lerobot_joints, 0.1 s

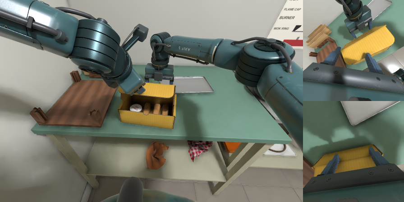R joints 97 13 -102 55 -76 86 -123, 587 -101 74, -4 1 -100, -29 -96 0, 90. L joints 142 17 -123 120 76 -48 51, 464 3 217, 69 -21 -69, -67 -55 -50, 76. Torso joints 316. Base. Head -7 41. Camera 113 -11 432, 75 -9 -65, -12 -99 0
{"right_j1.pos": 96.8, "right_j2.pos": 13.4, "right_j3.pos": -102.4, "right_j4.pos": 54.9, "right_j5.pos": -76.4, "right_j6.pos": 86.5, "right_j7.pos": -123.2, "right_grip.pos": 82, "left_j1.pos": 141.9, "left_j2.pos": 16.7, "left_j3.pos": -122.9, "left_j4.pos": 120.2, "left_j5.pos": 75.9, "left_j6.pos": -48.4, "left_j7.pos": 50.5, "left_grip.pos": 69, "t1.pos": 315.6, "forward.pos": 0.0, "left.pos": 0.0, "turn_left.pos": 0.0, "pan.pos": -7.0, "tilt.pos": 40.9}

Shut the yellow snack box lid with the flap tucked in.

{"right_j1.pos": 96.9, "right_j2.pos": 13.4, "right_j3.pos": -102.3, "right_j4.pos": 54.9, "right_j5.pos": -76.4, "right_j6.pos": 86.5, "right_j7.pos": -123.2, "right_grip.pos": 82, "left_j1.pos": 140.3, "left_j2.pos": 15.0, "left_j3.pos": -124.2, "left_j4.pos": 119.4, "left_j5.pos": 70.4, "left_j6.pos": -48.0, "left_j7.pos": 50.8, "left_grip.pos": 69, "t1.pos": 315.6, "forward.pos": 0.1, "left.pos": 0.0, "turn_left.pos": 0.0, "pan.pos": -6.9, "tilt.pos": 40.9}
